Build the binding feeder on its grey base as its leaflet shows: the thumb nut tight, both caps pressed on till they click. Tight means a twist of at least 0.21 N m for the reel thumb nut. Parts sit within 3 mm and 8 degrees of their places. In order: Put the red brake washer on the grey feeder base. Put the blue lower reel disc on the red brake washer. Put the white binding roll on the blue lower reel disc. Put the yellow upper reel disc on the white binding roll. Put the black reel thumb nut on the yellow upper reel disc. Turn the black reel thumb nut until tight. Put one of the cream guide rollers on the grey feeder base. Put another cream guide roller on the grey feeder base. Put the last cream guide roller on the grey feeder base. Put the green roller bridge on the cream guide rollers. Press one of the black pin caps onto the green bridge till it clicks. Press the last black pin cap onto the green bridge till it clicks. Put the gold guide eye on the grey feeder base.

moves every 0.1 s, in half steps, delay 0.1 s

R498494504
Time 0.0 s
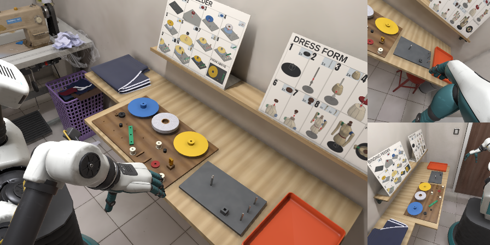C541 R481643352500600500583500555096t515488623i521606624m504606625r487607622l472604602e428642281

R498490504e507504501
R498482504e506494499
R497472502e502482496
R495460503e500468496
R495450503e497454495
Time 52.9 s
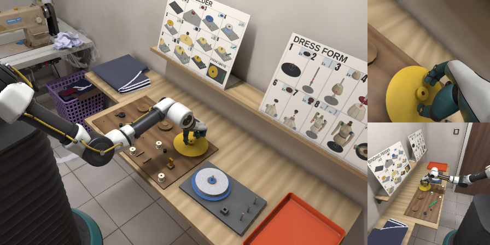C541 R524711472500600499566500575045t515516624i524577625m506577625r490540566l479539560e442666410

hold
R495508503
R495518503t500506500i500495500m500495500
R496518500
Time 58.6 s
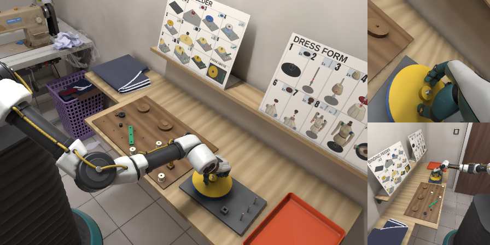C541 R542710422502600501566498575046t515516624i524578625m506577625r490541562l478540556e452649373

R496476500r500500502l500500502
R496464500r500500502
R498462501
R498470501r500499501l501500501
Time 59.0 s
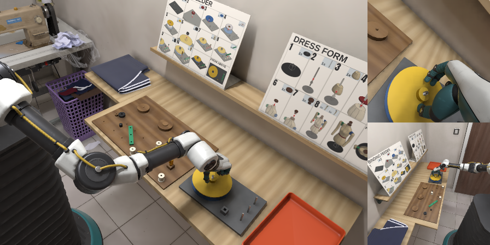C541 R542706422502600501566498575046t515516624i524578625m507577625r490541564l478539558e453647371

hold
R496492500r500499501
hold
hold
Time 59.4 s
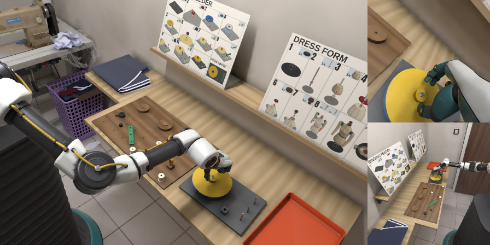C541 R542703422502600501566498575046t515516624i524578625m507577625r490540566l479539559e453645369

B500501501
B500508507
B500520518
B499534531
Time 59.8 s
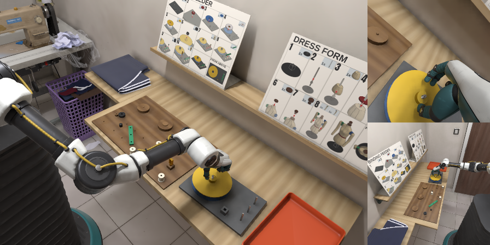C541 R541704425502600501565498576046t515516624i524578625m507577625r490540566l479539559e453645370

B499547543
B498557552
B498562556
B497563557
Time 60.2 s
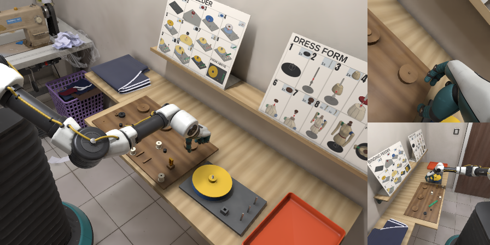C541 R522703461502600501555498584046t515516624i524578625m507577625r490540566l479539559e443644391

B497561556
B498554550
B499545541
B499533531
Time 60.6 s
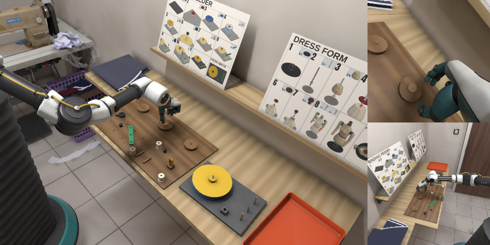C541 R493703499502600501542498591046t515516624i524578625m507577625r490540566l479539559e426645420

B499518517
hold
hold
hold
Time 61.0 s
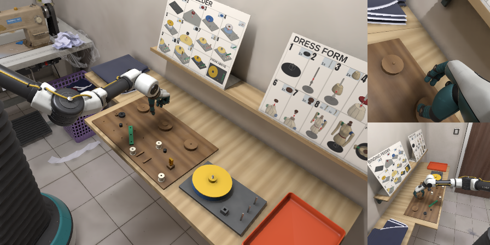C541 R484703509502600501538498593046t515516624i524578625m507577625r490540566l479539559e418645431

hold
hold
hold
hold
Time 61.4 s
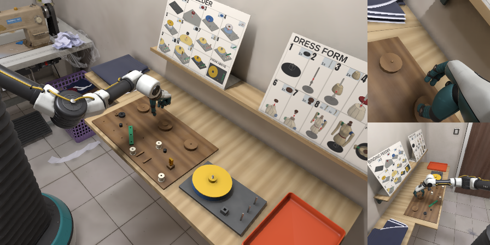C541 R485703509502600502538498593046t515516624i524578625m507577625r490540566l479539559e419645429

hold
hold
R474500503
R445502508500502500500
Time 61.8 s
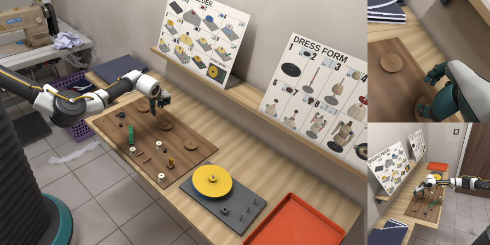C541 R485703509502600502538498593046t515516624i524578625m507577625r490540566l479539559e419645430

R409506515498504501500
R389508519498506501500
R375512523499508503500
R372514522499508503500
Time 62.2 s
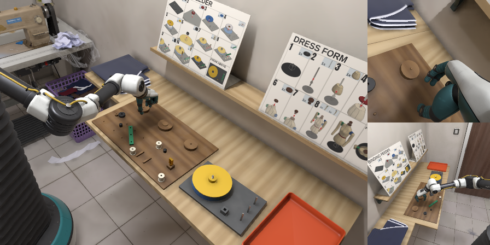C541 R468705511502600501540499592046t515516624i524578625m507577625r490540566l479539559e417645421

R377516522499506503500
R386520521499506503500
R426534515
R466542508
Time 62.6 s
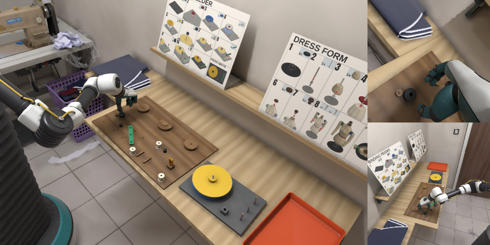C541 R445709515500600500545500590046t515516624i524578625m507577625r490540566l479539559e410653416

R494532501
R498514501
hold
hold
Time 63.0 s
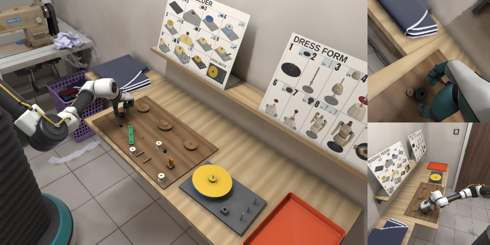C541 R443715515500600500545500589046t515516624i524578625m507577625r490540566l479539559e404661418

hold
hold
hold
R501498502
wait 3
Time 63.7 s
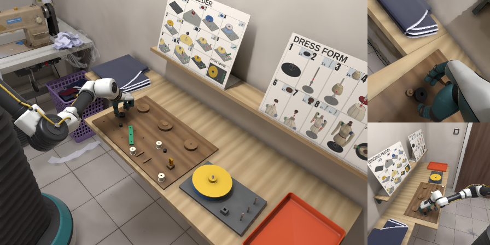C541 R444715515500600500545500589046t515516624i524578625m507577625r490540566l479539559e404661418

R493506499
R490514499
R490520499
R496518500499500498500t500505501i500495500m500496501
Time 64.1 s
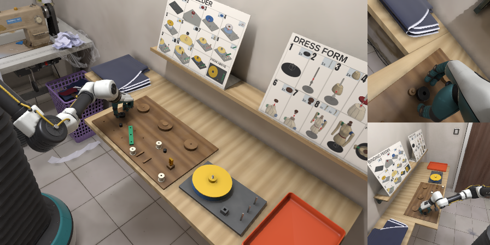C541 R443717515500600500545500589046t515516624i524578625m507577625r490540566l479539559e403662418

R497514499
Ri500495500m500495500
R498500501t500505500i500495500m500494500
Rt500505500i500495500m500494500
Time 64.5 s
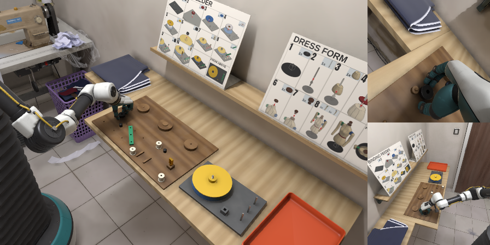C541 R443719515500600500545500589036t515521625i524572625m506573626r490540566l479539559e401664419

Rt500506500i500495500m500495500
Rt500506500i500495500m500494500
Rt500506500i500495500m500494500
Rt500502500m500499500
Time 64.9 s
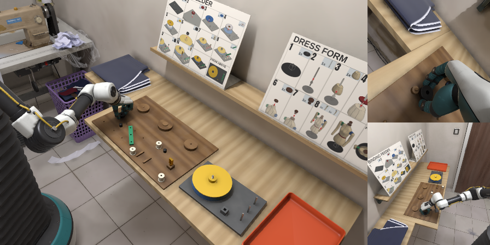C541 R443719515500600500545500589026t515525625i524566626m507566626r490540566l479539559e401664419

Rt501515496i499494498m499494497r500500499l500500499
R498492501t503528490i498489496m499488494r500500497l500500497
R498478501t504537485i498484494m499484492
R498456501t504534486i498483494r500500497
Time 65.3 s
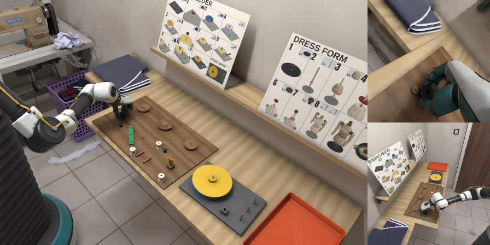C541 R443719515500600500545500589022t515528625i524566626m506565625r490540564l479539557e401664419

R498436501i497481493m500483492r500500497l501501498
R498430501t503533486m500483493l501501498
R497438499r500500497l501501498
R498456501m499484493l500500498
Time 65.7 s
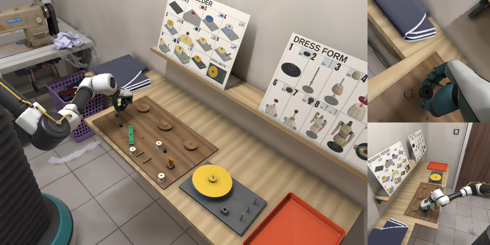C541 R443708515501600500545500589022t515528624i524565625m507565625r490540561l479540555e407657416

R497478502r500501497l500500498
hold
Rr500501498l500501498
R498496501
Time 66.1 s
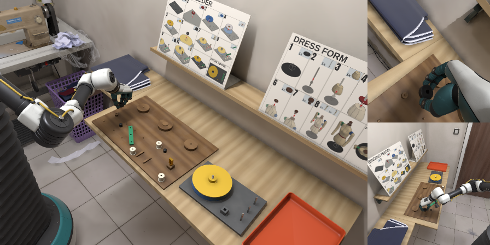C541 R443704515500600500545500589022t515528624i524566625m506565625r490541558l478541553e411652415

hold
Rr500501499
B500498499
B499494498
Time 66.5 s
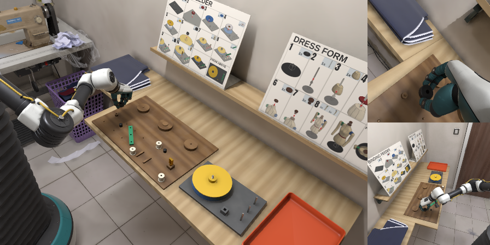C541 R443704515500600500545500589022t515528624i524566625m506565625r490542556l478541551e411652415

B497489496
B496484494
B495480492
B495476491
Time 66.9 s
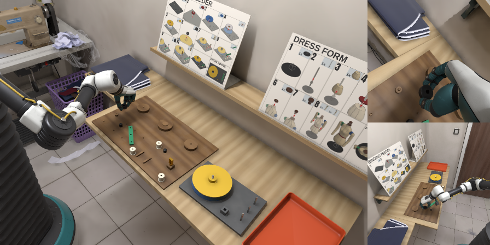C541 R447704512500600500546500589022t515528624i524566625m506565625r490542556l478541551e414651412

B494472490
B493468488
B492465487
B491461485
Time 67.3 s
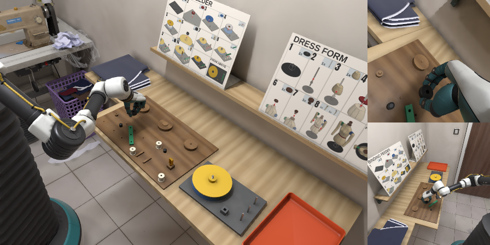C541 R461704500500600500549500587022t515528624i524566625m506565625r490542556l478541551e423651403

B490459485
B490457484
B490456483
B490455483
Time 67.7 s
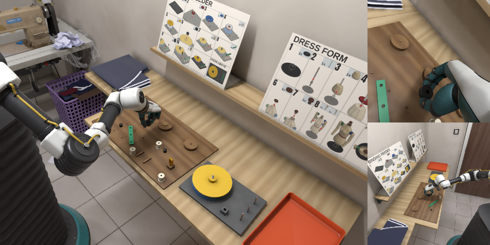C541 R478704484500600500553500585022t515528624i524566625m506565625r490542556l478541551e436651389

B489454483
B489453482
B489454482
B489454483
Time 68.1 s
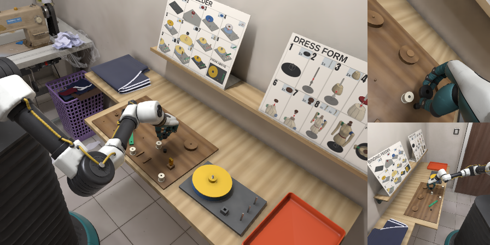C541 R497704465500600500557500582022t515528624i524566625m506565625r490542556l478541551e450652373

B490456484
B490458484
B491460485
B492463486
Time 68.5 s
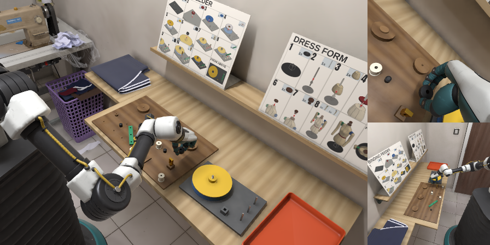C541 R514704447500600500561500580022t515528624i524566625m506565625r490542556l478541551e462652357

B492465487
B493469488
B494472489
B495477491
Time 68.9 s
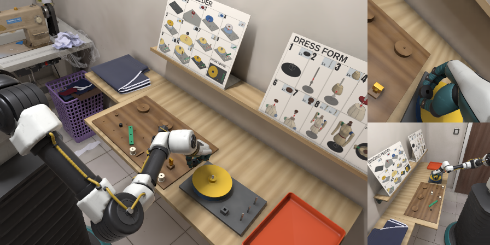C541 R526704432500600500564500577022t515528624i524566625m506565625r490542556l478541551e472652343

B495481493
B496485495
B498490496
B499495498
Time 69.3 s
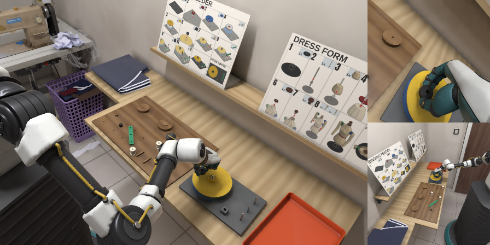C541 R532704424500600500565500576022t515528624i524566625m506565625r490542556l478541551e477652335

hold
hold
hold
hold
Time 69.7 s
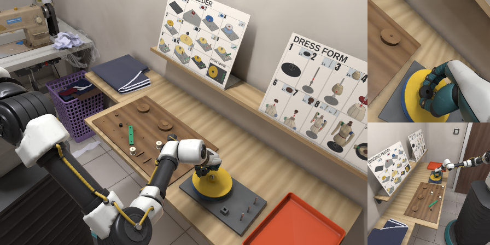C541 R533704423500600500565500576022t515528624i524566625m506565625r490542556l478541551e478652334

hold
R512492498
R525484495
R542474492500502500500
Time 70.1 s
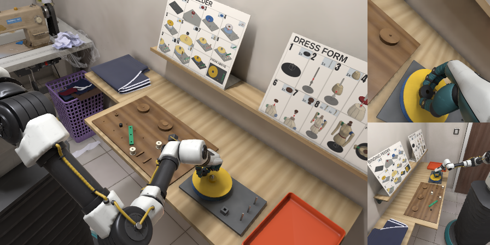C541 R534704423500600500565500576022t515528624i524566625m506565625r490542556l478541551e478651334

R548474491
R540490493500502500500
R521508497
R504514500
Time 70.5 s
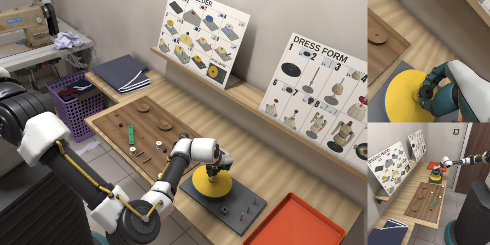C541 R542701421500600500566500575022t515528624i524566625m506565625r490542556l478541551e482646335

Rt502533486r499501499
hold
hold
R497498502
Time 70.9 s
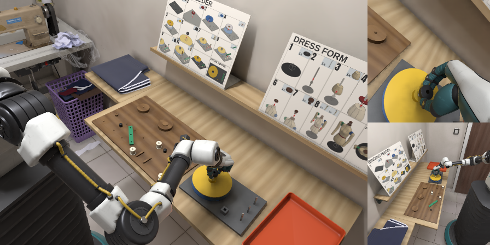C541 R543702421500600500566500575022t514528624i524565625m506565625r490543556l478541551e481649336

R494500501
R494502501
R497504502
R498504501
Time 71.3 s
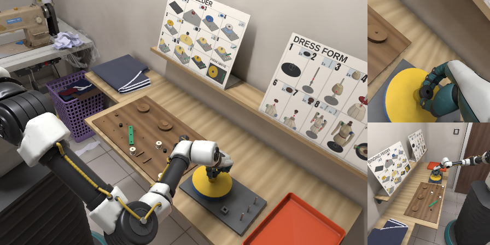C541 R542703421500600500566500575022t514528624i524565625m506565625r489543556l478541551e481649336

R498504501
R498504501
R497504502
hold
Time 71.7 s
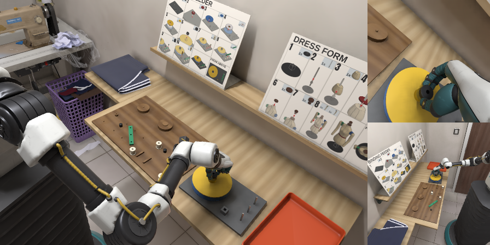C541 R542705421500600500566500575022t514528624i524565625m506565625r489543556l478541551e480651337

hold
Rt505533486i497481493
hold
hold
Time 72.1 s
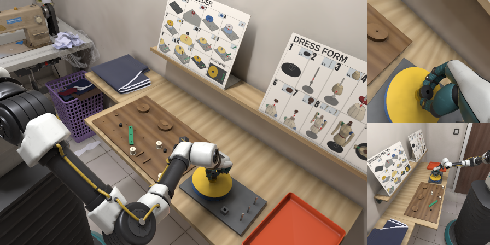C541 R542705421500600500566500575022t514528624i523565625m506565625r489543556l478541551e480651337

R498504501
R498508501500504500500t503526491i498485495m500488495
R498506501500528500500t501509498i499495499m500496499
R497502502500554500500t500499500i500501500m500501500
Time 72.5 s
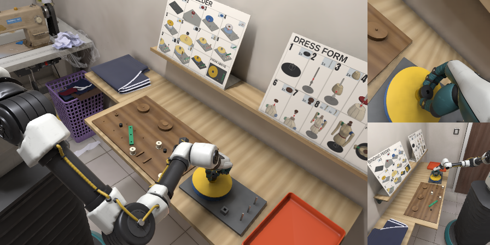C541 R542706421500600500567500574022t514528624i523565625m506565625r489543556l478541551e479652338

R496502500500582500500
R497502502500600500500
R497500502500610500500
R498498504500614500500t502503500r501498510l501498508
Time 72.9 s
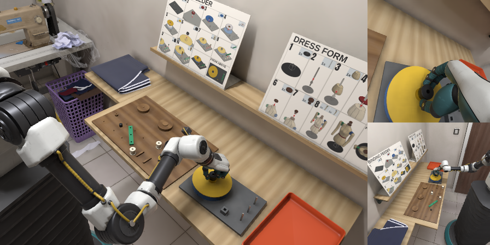C541 R542706421500600500593500538026t513526624i524568626m506568626r489543556l478541551e472664346

R497496502498614501500t502508499i500497500m500496499r501498509
R497496502498614501500t502512498i499495499m500494498r500499504l501499503
R497496502497612499500r500500497l500500498
R497496502497610499500t500508498i499496499m500495498r500500497
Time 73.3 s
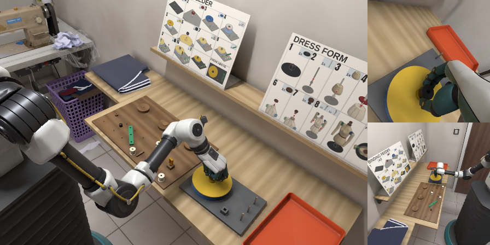C541 R542706422499600501590501457024t515528625i524567626m506568626r490541563l479540557e465674371

R497496502497600499500t500506498i500497499r500500497l500500498
R496494500498580501500t500504499i500498499m500497499
R496494500500548500500t500501500i500499500m500499500r500501500l501500500
R496492500500512500500t501499500i499501500m500501500r500500502l500500501
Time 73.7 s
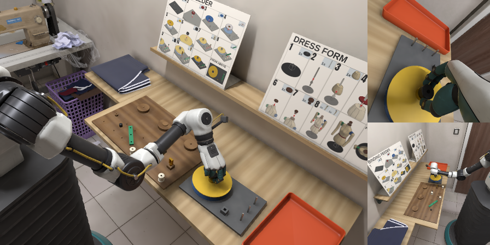C541 R543706422500600501550501414025t514528624i524567625m507568626r490540560l479540555e468670391

R495492499499472498500t501497500i499503500m500502500
R495494499500440500500t500495500i499505500m500504500
R496496498500410500500t500491500i500508500m500508499r500500502l500500502
R499496498500390500500i500505500m500505500
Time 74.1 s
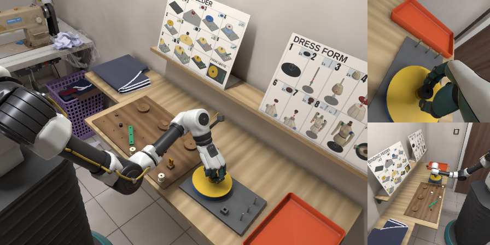C541 R542706422500600500568501426033t514524625i523572626m507572626r490540562l478540556e467671389

R498496497499382498500m500502500r500500502
R499496498502378499500i500499500r500500502l500500502
R497496499502378499500r500500502
R497496499502378499500r500500502
